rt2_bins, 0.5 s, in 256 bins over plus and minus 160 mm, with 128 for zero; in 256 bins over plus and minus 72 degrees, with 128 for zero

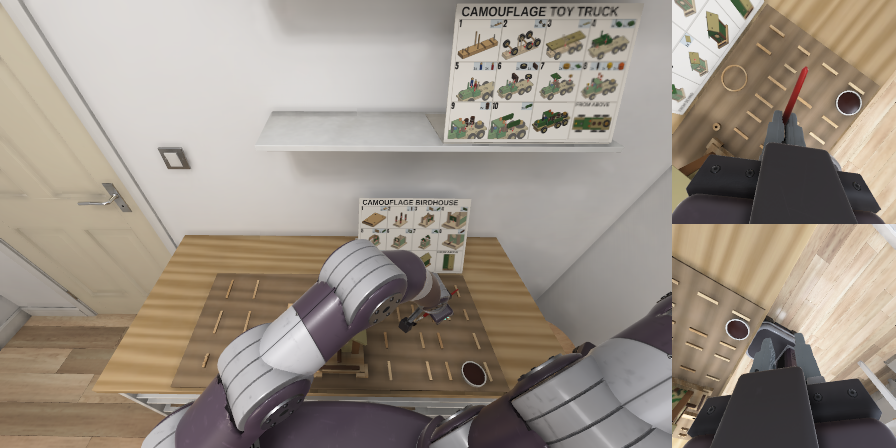R 209 -530 204, 0 0 -100, -74 -68 0, 30. L 398 -269 199, 32 -35 -88, -87 -47 -13, 7. Base. Camera 24 -2 870, 73 1 -69, 2 -100 0

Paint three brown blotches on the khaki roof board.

0 128 128 128 128 128 128 174 173 211 166 146 120 123 254 128 128 128
